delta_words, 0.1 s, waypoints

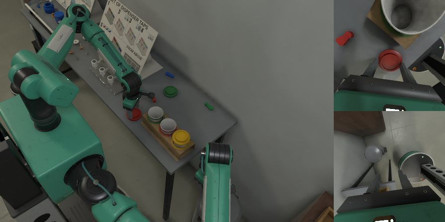R 182 989 440, 0 100 1, -78 0 -62, 51. L -116 1159 885, 0 100 1, -37 1 -93, 64. Base. Camera 1189, 3 79 61, 100 -4 0

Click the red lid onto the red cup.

R left 1 tipaway 0 L left 1 down 7 tipaway 0 B500500500
